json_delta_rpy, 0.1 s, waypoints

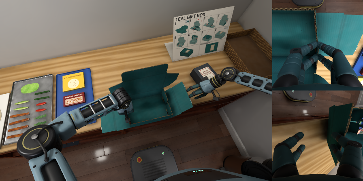R 436 -273 959, 1 58 -81, 1 81 58, 67, tips 19 -42 131, 19 42 131, -19 42 131, -19 -42 131. L 442 126 943, 4 0 -100, 1 100 0, 0, tips 19 3 131, 19 -7 131, -19 -4 129, -19 5 129. Base. Camera 215 104 1681, 41 -8 -91, -23 -97 -2

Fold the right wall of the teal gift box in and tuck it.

{"right": {"position": {"x": 5.1, "y": 34.6, "z": 23.0}, "rotation": {"roll": -0.3, "pitch": -0.1, "yaw": 0.2}, "grip": 0.61, "thumb": {"thumb_x": 0.1, "thumb_y": 0.2, "thumb_z": 0.2}, "index": {"index_x": 0.0, "index_y": -0.2, "index_z": -0.1}, "middle": {"middle_x": 0.0, "middle_y": 0.7, "middle_z": -0.3}, "ring": {"ring_x": 0.0, "ring_y": 0.3, "ring_z": 0.0}}, "left": {"position": {"x": 1.5, "y": 1.3, "z": -8.4}, "rotation": {"roll": 0.0, "pitch": 0.2, "yaw": 0.1}, "thumb": {"thumb_x": 0.0, "thumb_y": -4.6, "thumb_z": -2.6}, "index": {"index_x": 0.0, "index_y": 8.8, "index_z": -4.6}, "middle": {"middle_x": 0.0, "middle_y": 5.4, "middle_z": -1.9}, "ring": {"ring_x": 0.0, "ring_y": -6.3, "ring_z": -2.3}}, "base": {"forward": 0.1, "left": -0.3, "turn_left": 0.0}}
